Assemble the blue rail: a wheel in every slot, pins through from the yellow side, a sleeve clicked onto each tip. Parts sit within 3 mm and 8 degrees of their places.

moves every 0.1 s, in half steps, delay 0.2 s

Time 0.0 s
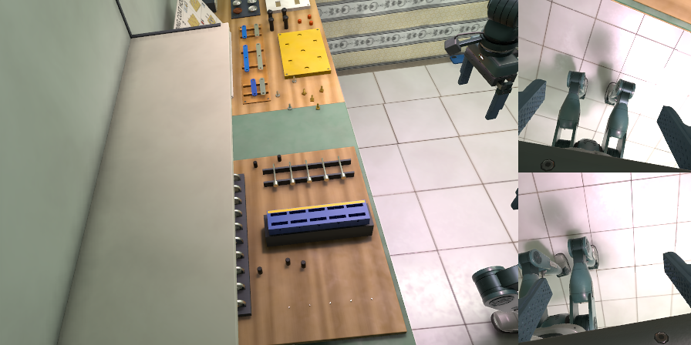C550 R603664424500600500483500598110e661631467 L590647326500600500483500598110e654620299

hold
B502498500
B509494498
B518489496
B527483495
B534478494
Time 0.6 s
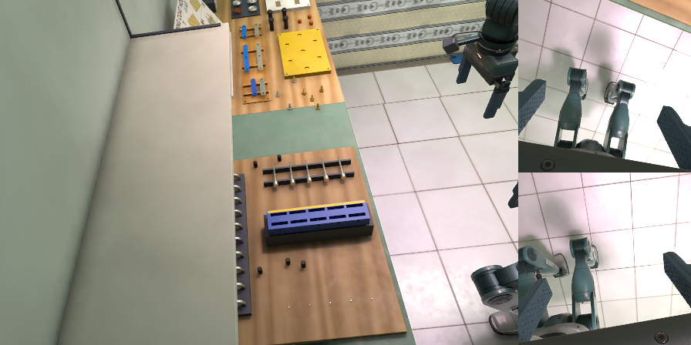C550 R602664425500600501483499599110e659631468 L588647328499600500483500599110e653619300

B541473492
B547469490
B553465489
B556463489
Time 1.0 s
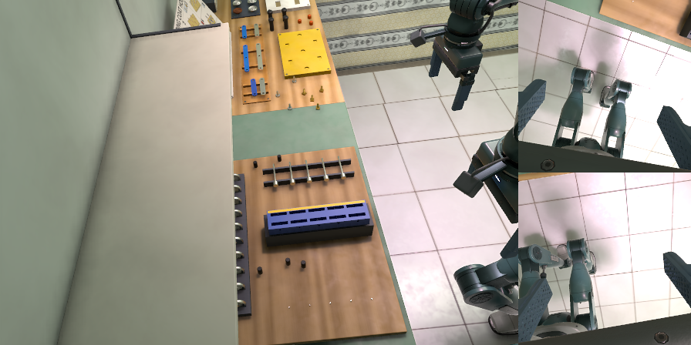C550 R586664434500600501485499599110e647631474 L571647337499600500485500599110e637619307

B558462489
B558462489
B556463489
B554464489
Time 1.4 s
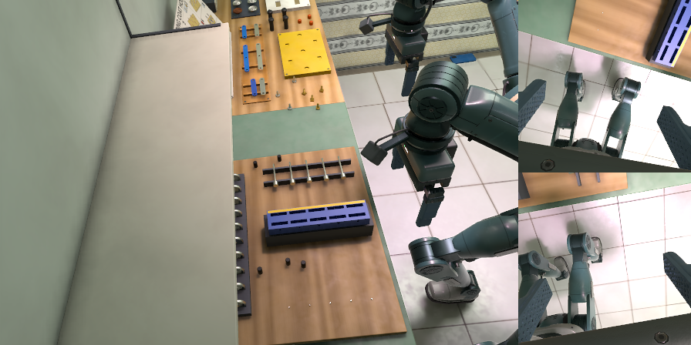C550 R563665449500600500488500599110e625631487 L544647353500600500488500599110e610619320

B550467490
B546470491
B540474492
B532479493
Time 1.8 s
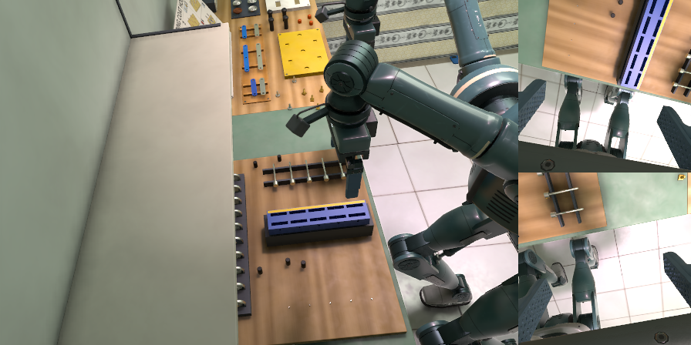C550 R539664466500600500492500600110e600631504 L517647370500600500492500600110e579620337

B525484495
B516489497
hold
hold
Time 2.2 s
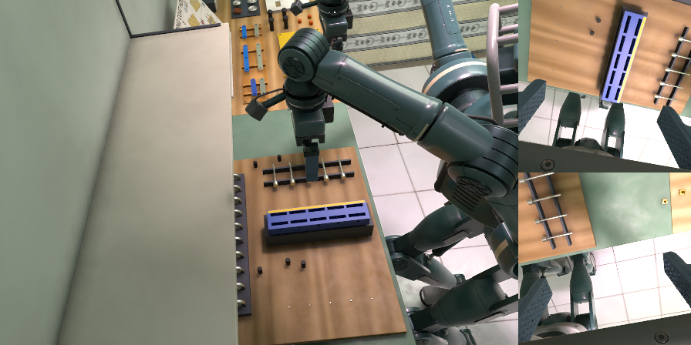C550 R529665473500600500493500600110e592631510 L505647378500600500493500600110e568620344

hold
hold
hold
hold
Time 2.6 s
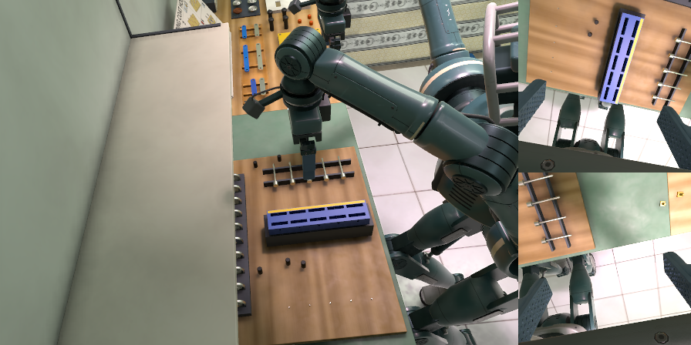C550 R529664474500600500493500600110e590631511 L505647378500600500493500600110e566620345

hold
E507503
E529513
E559527
E583538
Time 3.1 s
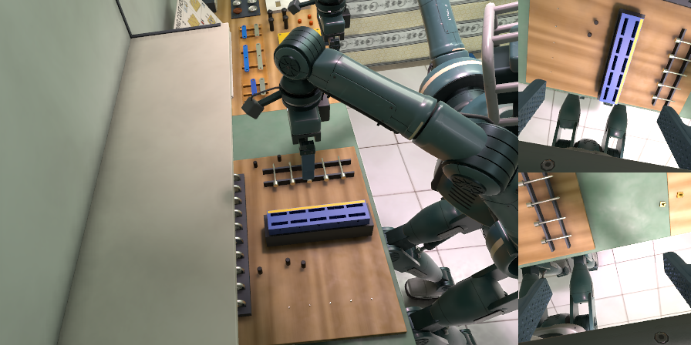C550 R529664474500600500493500600110e590631511 L505647378500600500493500600110e566620345

E588540
E570532
hold
hold
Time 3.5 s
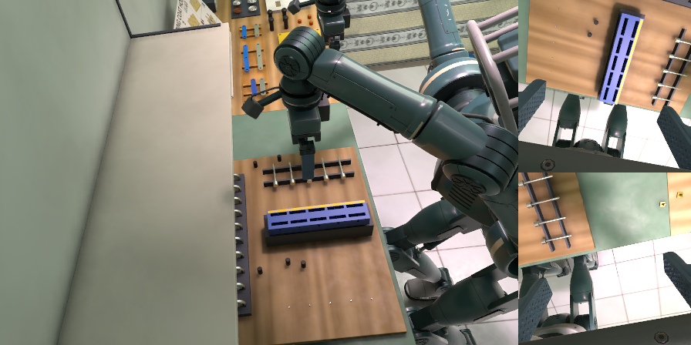C550 R529664474500600500493500600110e590631511 L505647378500600500493500600110e566620345

hold
hold
hold
hold
hold
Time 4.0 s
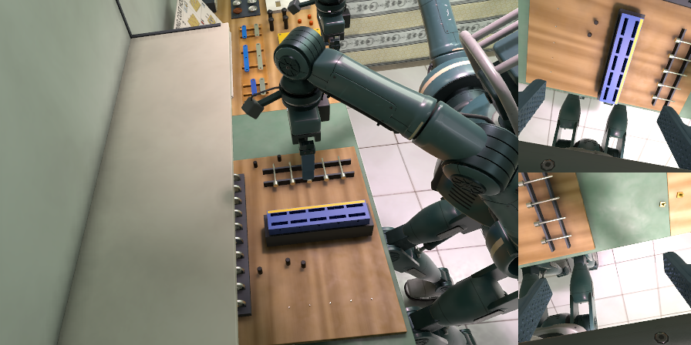C550 R529664474500600500493500600110e590631511 L505647378500600500493500600110e566620345

hold
R500500504500502500500
R501502512500504502500
R503504522500508504500
R504508530500510504500e519508511
R503510538500514504500e525508512
R505512544500516506500e527514516
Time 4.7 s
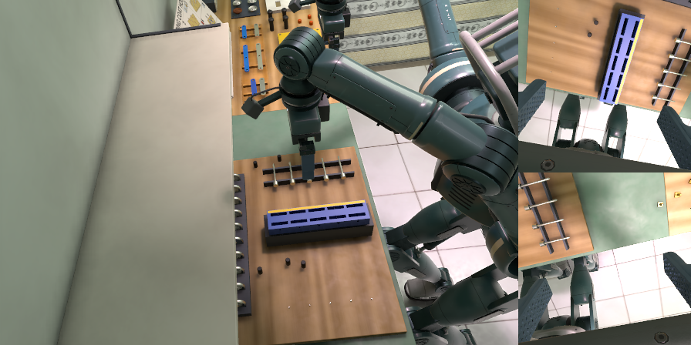C550 R529665476499600500496500600110e591632512 L505647378500600500493500600110e566620345

R507518551500518506500e529522522
R508522555498520506500e530528524
R508528559498520506500e532534526
R508534559498520506500e534538526
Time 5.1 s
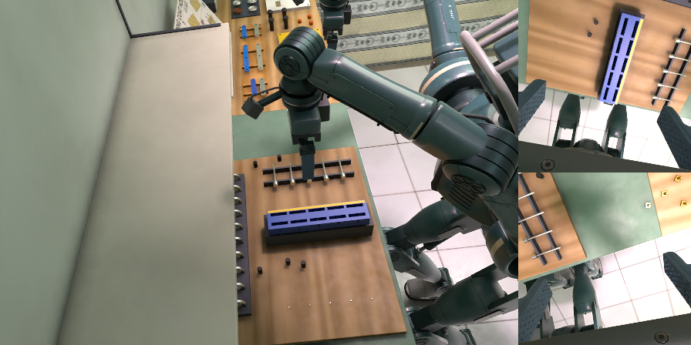C550 R530668485495600500507500600110e597635516 L505647378500600500493500600110e566619345

R508542557496522506500e532542526
R509550553494522506500e530550528
R507556547492518505500e524558530
R501562538492516505500
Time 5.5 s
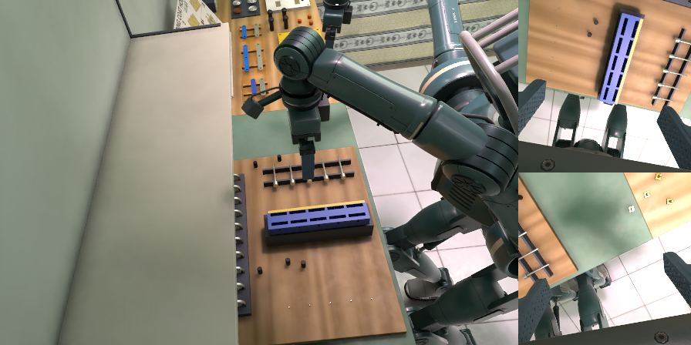C550 R531675498491600498523504597110e604643521 L505647378500600500493500600110e566620345

R494566524490514503500
R487570509488512503500e498572524
R480570493486508503500e486580523
R472568476486504505500e475580518
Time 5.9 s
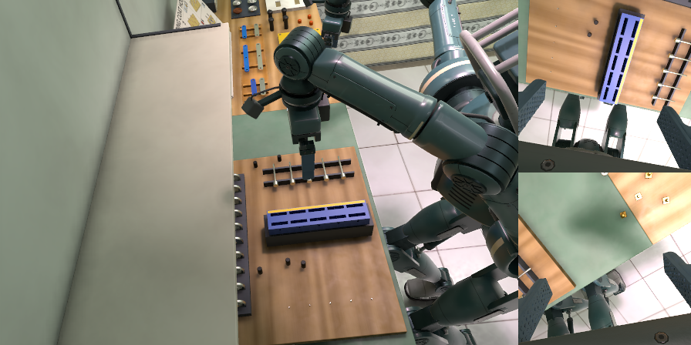C550 R532687505486599493534512593110e608656527 L505647379500600500493500600110e566619345

R463562459486502505500e461568511
R456556443486498505500e453564509
R453550429488494505500e442556504
R451540417492490505500e432552495
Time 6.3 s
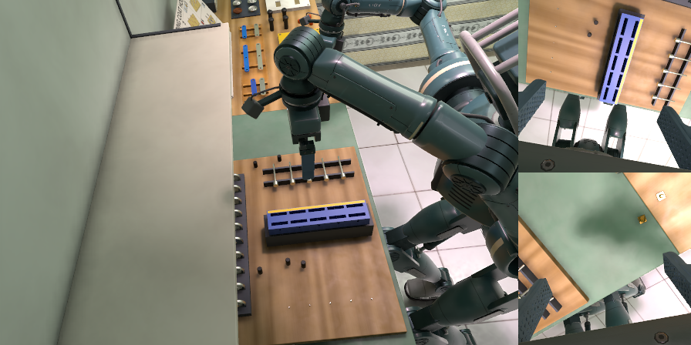C550 R526701501483597483537523590110e603672531 L505647378500600500493500600110e566620345

R452530409494486506500e425540489 Le500500500
R454520405497484508500e423524487
R456510403501484510500e423510481
R462506401505484510500e421500477
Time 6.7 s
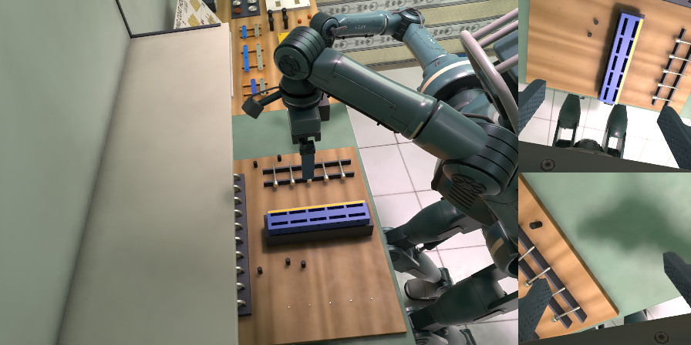C550 R515711483481595474529531591110e586684530 L505647378500600500493500600110e566619345

R468500410507484511500e427488475
R474496414511484511500e432478471 Le500504500
R477492420513484511500e438468468
R483490429515486513500e444466468
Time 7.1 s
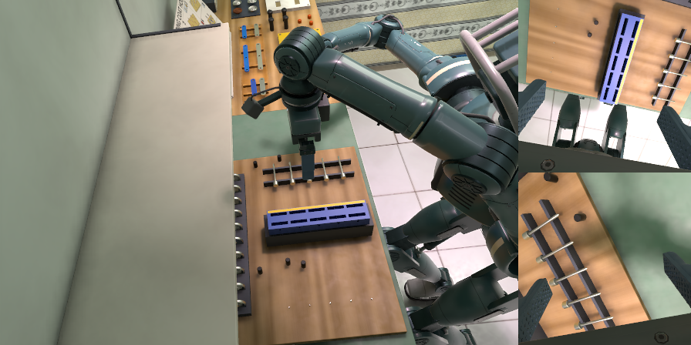C550 R508712465477594475517529594110e574683526 L505647378500600500493500600110e566619345

R486490437515488513500e452462469
R490490445515488513500e460458469
R489490453515490513500e466458470
R490490463515492513500e474458472
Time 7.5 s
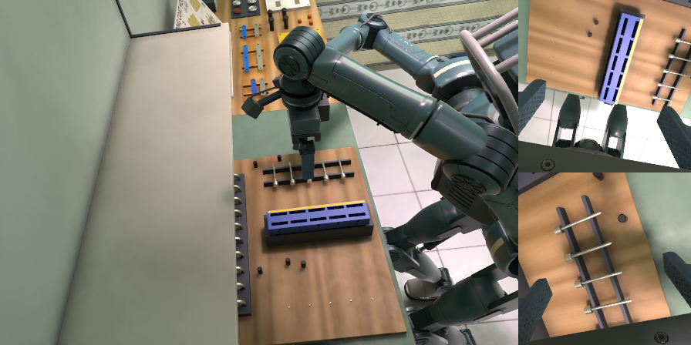C550 R504710450471594483505519598110e561676519 L505647378500600500493500600110e566619345

R492492469513492511500e480458475
R493492478513494511500e485462479
R495492482511496509500e489468483
R497494488509496509500e491476483
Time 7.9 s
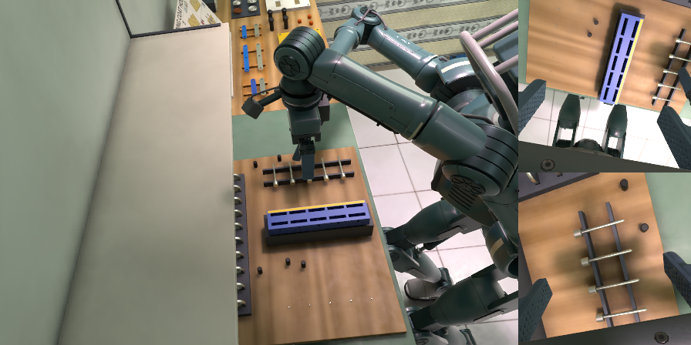C550 R502708442464593491498509600110e555667513 L505647378500600500493500600110e566620345

R499496492508496507500e495480488
R498496494e497484490
R498498496502500502500
hold
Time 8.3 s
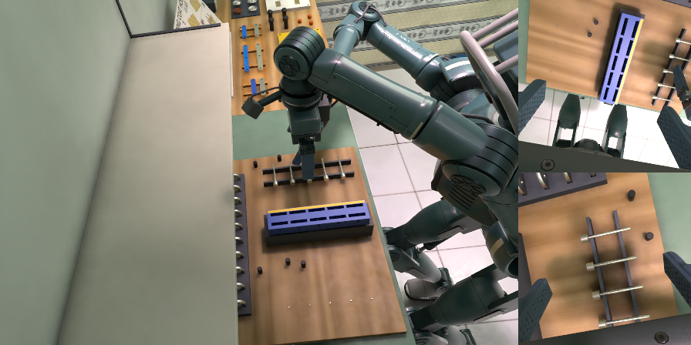C550 R501707439458591497494501600110e553662509 L505647378500600500493500600110e566619345

hold
R500500500500500500460 L496516502500500500460
R500500500500500500460 L490534503500500500460e489508479
R500500500500500500460 L484558505500500502460e480514465
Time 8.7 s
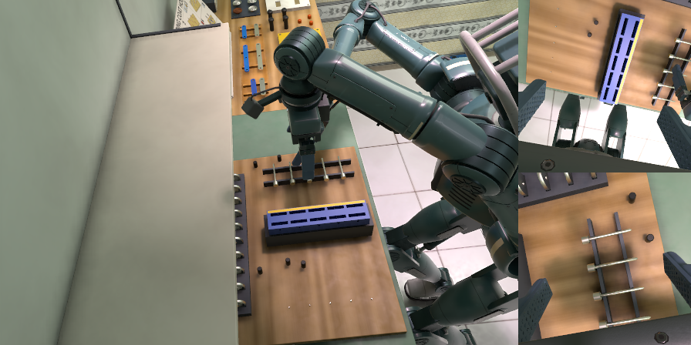C550 R501707438458591498495500600110e553660508 L505647378500600500493500600110e566620345

R500500500500500500460 L478576507500500506460e480516463
R500500500500500500460 L473592508499500510460e481518461
R500500502500500500460 L471598510499500512460
R500500500500500500460 L471602510499500516460
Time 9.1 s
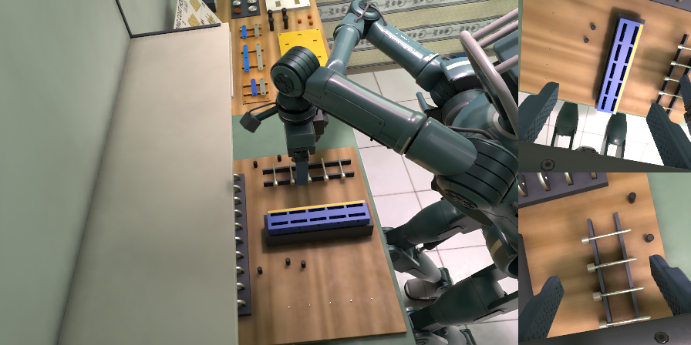C550 R501707438458591498494500600081e553661508 L501658379498600500493500600082e563622339

R500500500500500498460 L471604510499500518460
L471604508501502520467e482520477
L471602508501502522500e479522483
L469602508499500522500e478524493
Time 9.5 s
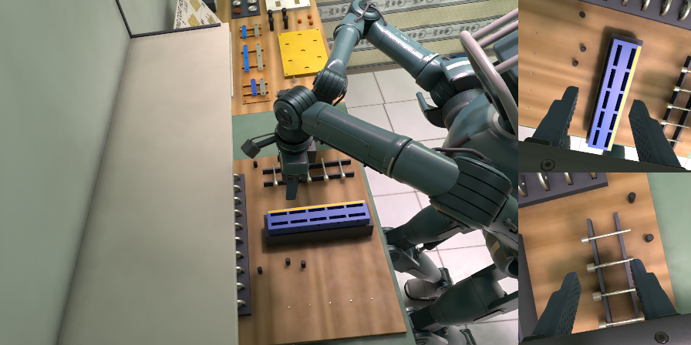C550 R501706438458591498494500600040e553660508 L495682382486599499493500600042e558626333

L467600508499500522500e470532498
L459596507499500520500e464540502
L447592507501500518500e458552503
L436582504501500516500e455558509
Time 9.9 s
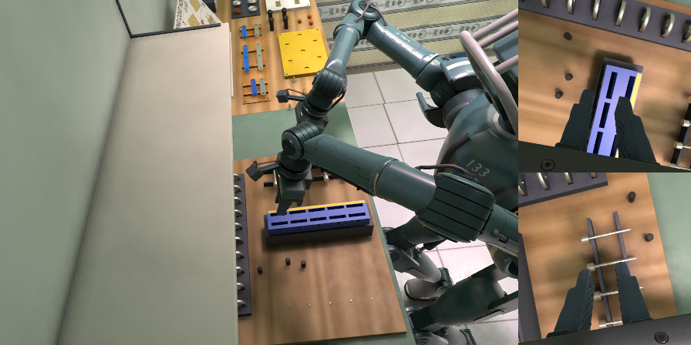C550 R501706438458591498494500600023e553661508 L489701383472596498494500600022e554631332

L426572501499502514500e453570509
L422556499499500512500e459568513
L426544497499500508500
L442528498
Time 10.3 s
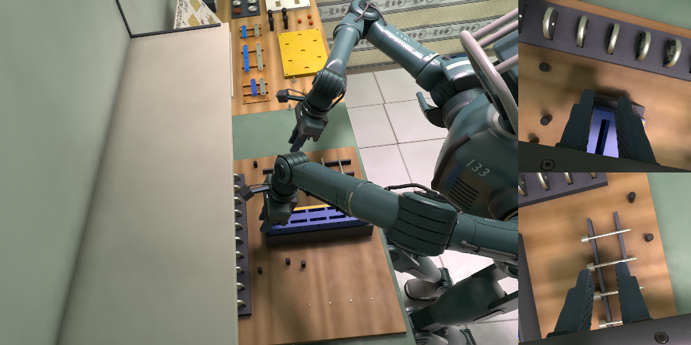C550 R501706438458591498494500600023e553660508 L476719384461592498494500600022e545643333

L464516498
L482506499500500502500
L494502500
hold
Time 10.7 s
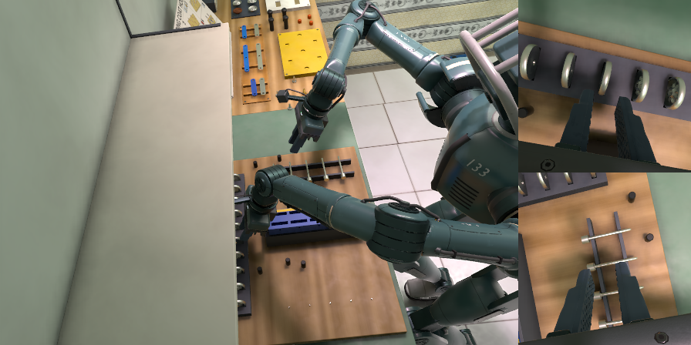C550 R501707438458591498494500600023e553660508 L464726383458591497494500600022e540654337

hold
L492508497
L484518497
L482524497
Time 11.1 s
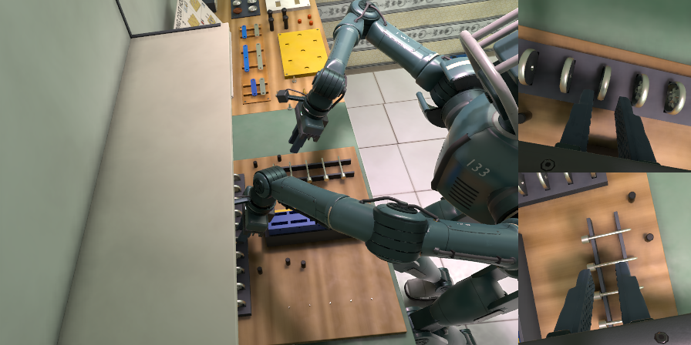C550 R501706438458591498494500600023e553660508 L463726383458591497494500600022e540654337

L484520497
L492512497
L496504500
hold
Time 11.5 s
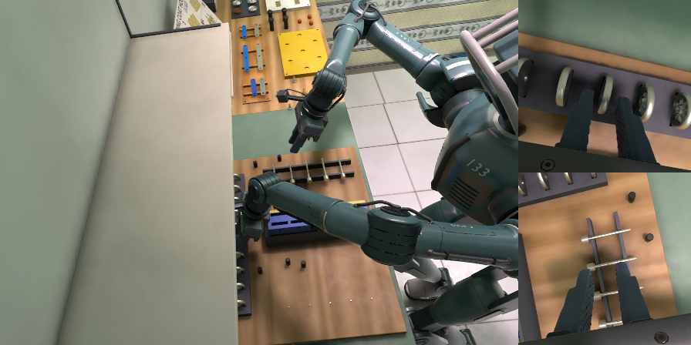C550 R501706438458591498495500600023e553660508 L460730383458591497494500600022e538658338

L500500500500500500478
hold
hold
hold
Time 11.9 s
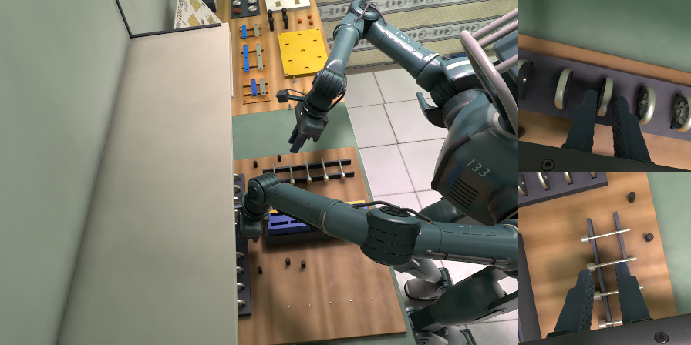C550 R501706438458591498494500600023e553660508 L460731383458591497494500600012e538658338

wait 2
L500498500
L500484500
L502466500
L510442497
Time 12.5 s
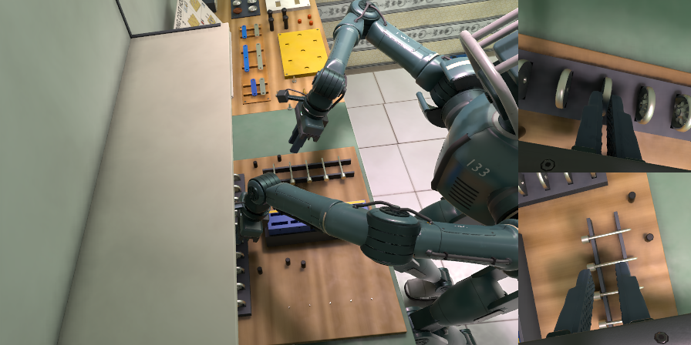C550 R501706438458591498494500600023e553660508 L460731383458591497494500600006e538658338

L525426492
L551430483
R498502498 L578448475500500498500
R491506487 L594464470500500494500
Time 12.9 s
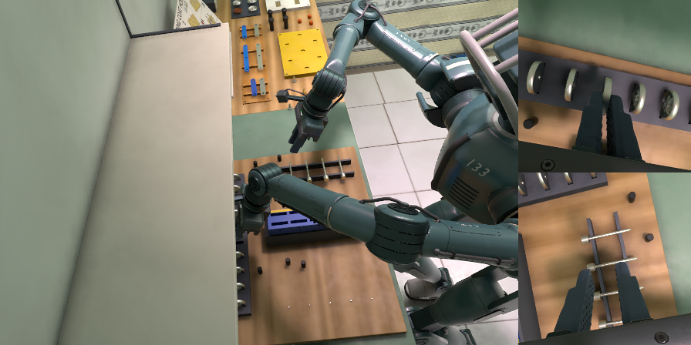C550 R501707438458591498494500600023e553660508 L462720382457590497494500600006e540652336

R480512475 L600476469501500490500
R463520455 L602484473501500484500
R448526438 L604486479499500478500
R439532426 L603488491500500474500e530478470
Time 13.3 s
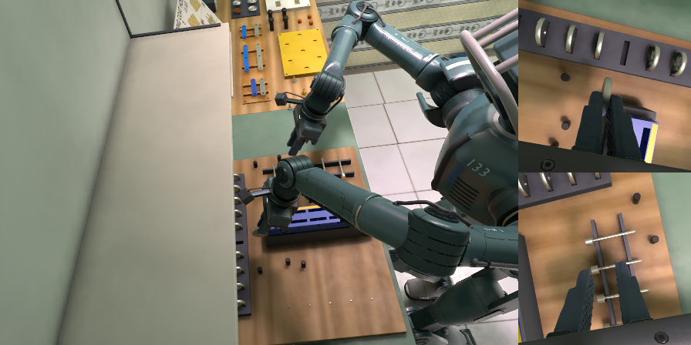C550 R499708436458591498494500600023e550660506 L480711377460592498494500600006e549640323

R433534421 L606494503502500472500e523482480
R433534421500498502500 L605498519502500470500e513488493
R431534419 L602502531502500470500e504492504
R433536421 L598506541500500472500e499494516
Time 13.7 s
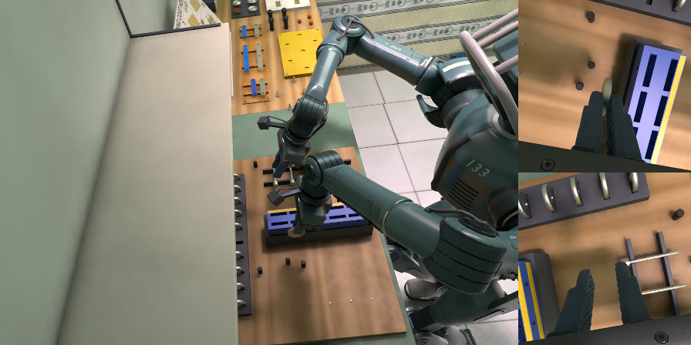C550 R487714422459591498495500600023e539662491 L502708374475597499495500600006e556635315

R433536419 L595508544500500476500e497494520
R439532426 L589508544501500482500e499492522
R446526434 L578508537501500488500
R459520451 L558504528500500494500
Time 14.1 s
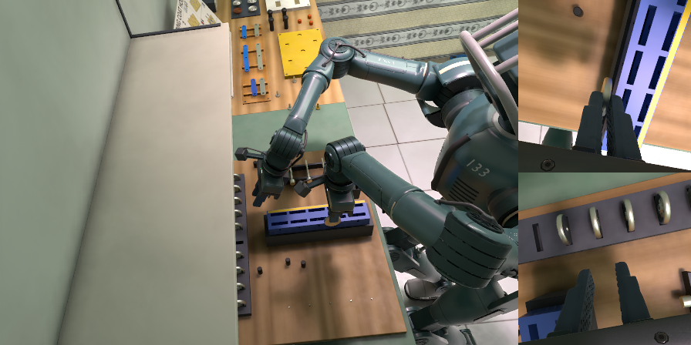C550 R472721405458591498494500600023e530666472 L523709382494600499495500600006e556633318

R472512468 L537502518500500496500
R485506487 L519502509
R494502496
hold
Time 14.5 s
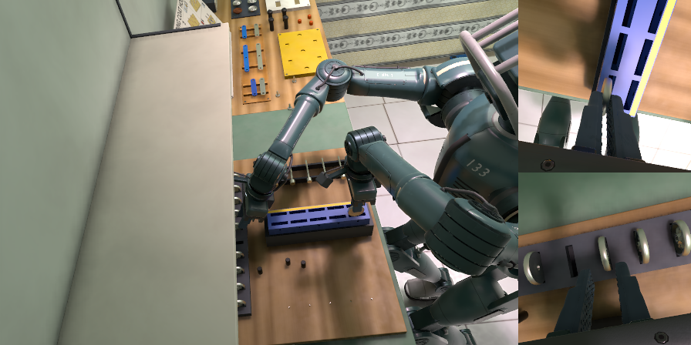C550 R463726394458591498494500600023e527670458 L535710388500600500494500600006e556631321

hold
R496504502 L498512504
R492510503 L500524506
R490518505 L500532506500498502500
R490518505 L500532502
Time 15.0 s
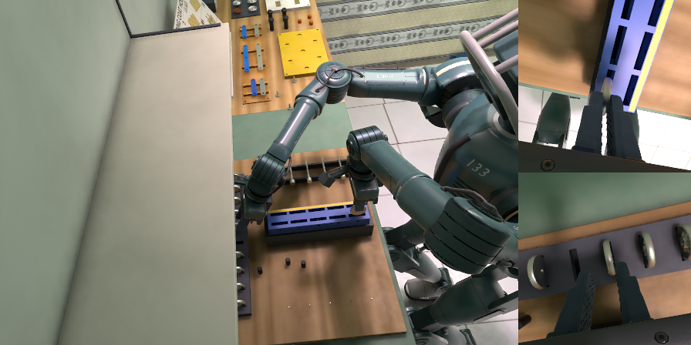C550 R462726394458591498494500600023e527671457 L536711389500600500495500600006e556631322

R490514505 L500532500502500500500e493506508
R492512503 L500528500
L500516500
hold
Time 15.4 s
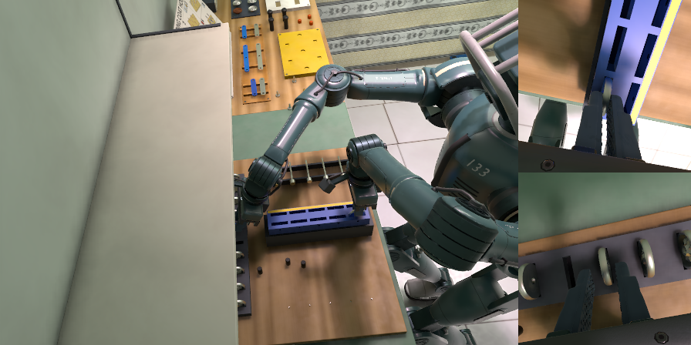C550 R460730395458591498494500600023e527673457 L536718390500600500494500600006e554633324

hold
R498500500500502500477 L500502500500500500511
hold
R500500500500500500500
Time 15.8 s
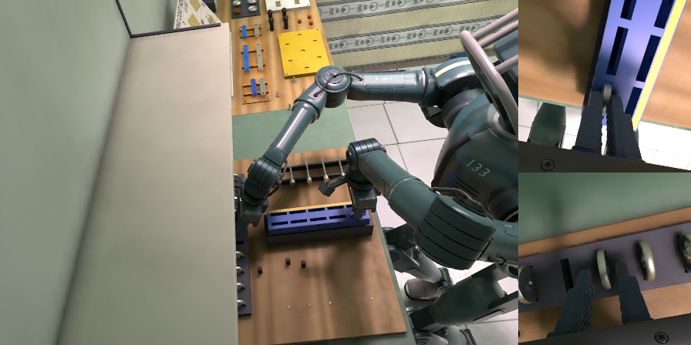C550 R460730395458591498494500600023e527673456 L536720390500600501494499600006e554633324

hold
hold
hold
R500496500 L500496500
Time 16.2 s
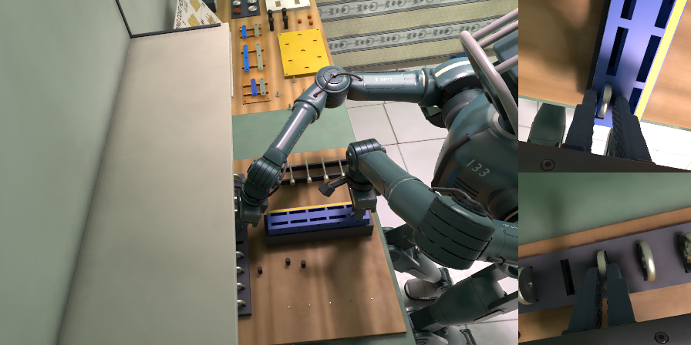C550 R460730395458591498494500600007e527673456 L536720390500600501494499600017e553633324

R500482500 L500484500
R502462502 L496470496500500500505
R511436511 L477466480500500502500
R527420520 L455472461500500504500
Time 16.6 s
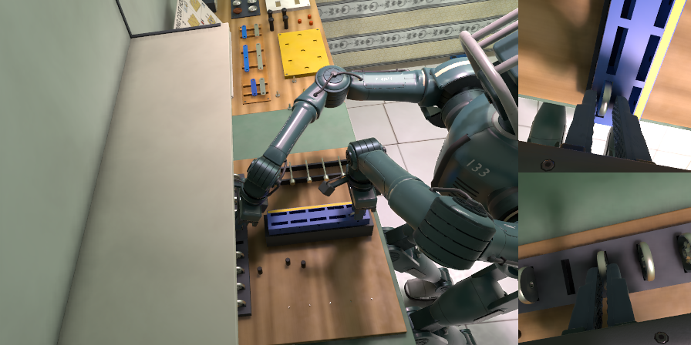C550 R460729395458591498494500600006e527673456 L536719390500600501494499600017e554633324

R553430540 L436484444499500508500
R574452557500500498500 L426494433499500512500e511510457
R586472568500500494500 L422500431497500514500e511508461
R590480568501500488500 L420502433497500518500e511510463
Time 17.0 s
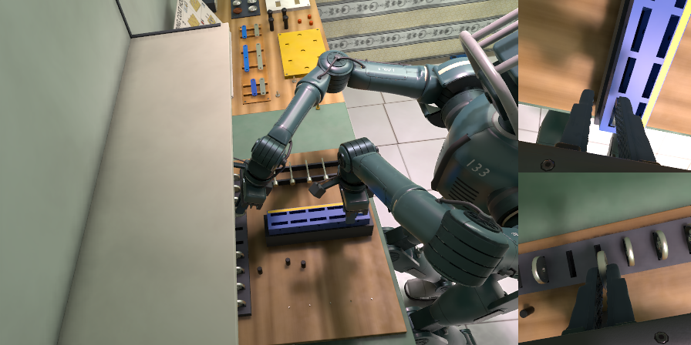C550 R466715399457590498494500600006e529665464 L528713383497600501494499600022e556634317

R596482565501500482500 L418504434499500520500e508512466
R598484557501500478500 L414506442499500522500e504514474
R606488533502500474500e525482544 L406510460499500522500e491516491
R610494507502502472500 L401516479499500522500e479518511
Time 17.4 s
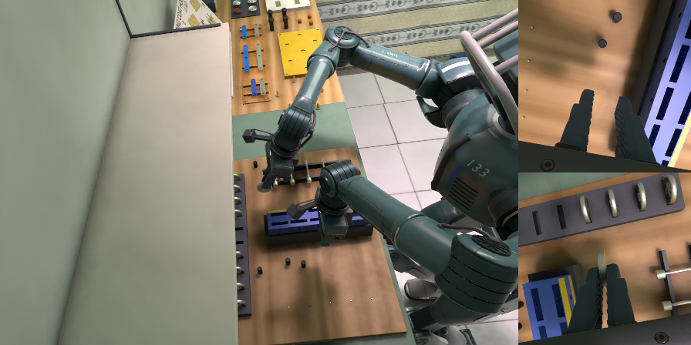C550 R487709415465594498494500600006e537660486 L509713367483599499494500600022e558637307

R610500479502500470500 L400522499499500522500
R605506459502500470500 L401524517499500522500
R602508443502500472500 L404528532499500520500
R598508438502500476500 L405528538499500516500
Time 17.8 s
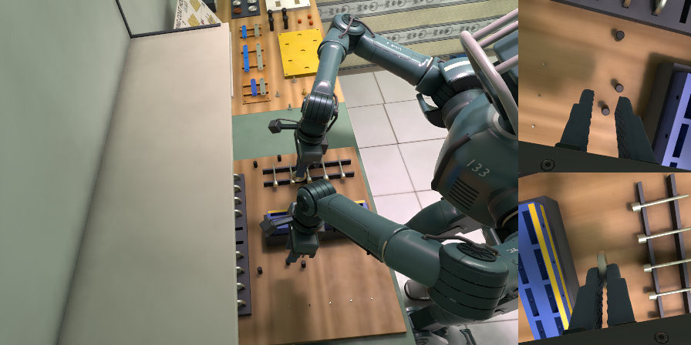C550 R506708416480598499494500600006e539657488 L492716363470595498494500600022e554640310

R592508440501500482500e485488451 L413526538501500512500
R584506447499500488500e489486453 L424522535501500508500
R563504460499500492500 L444516526
R542502473 L463510520
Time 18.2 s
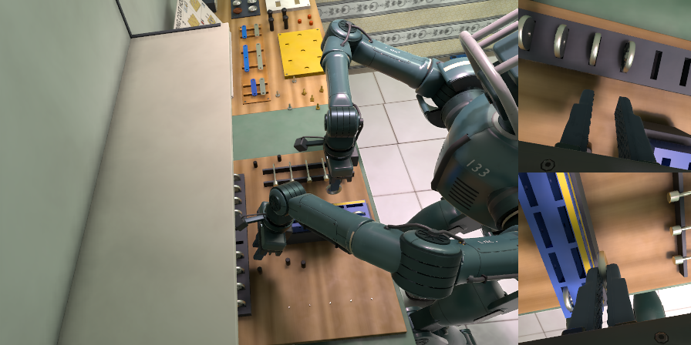C550 R526710404497600500494500600006e535656478 L472722369460592497494500600022e545648321

R519502487 L483506511
hold
R500500500 L500500502
L500500502500500502500
